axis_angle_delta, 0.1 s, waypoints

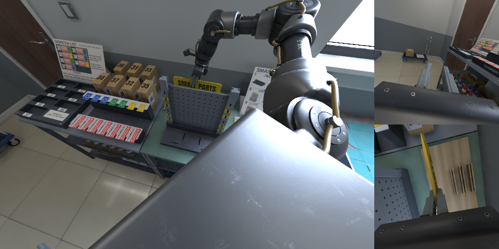R 537 -468 233, 23 15 -96, 58 -82 1, 4. L 348 405 101, 96 29 0, 29 -96 0, 26. Base. Head -41 56. Camera 104 -47 701, 43 -37 -83, -65 -76 0

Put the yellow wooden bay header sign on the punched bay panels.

right position: -3.6 3.8 6.8; rotation: -0.22 0.95 -0.23 0.7; gripper: 0.0
left position: 0.0 0.1 0.0; rotation: -0.93 0.23 -0.29 0.6
base: 0.0 0.0 0.0
head: 0.2 0.0
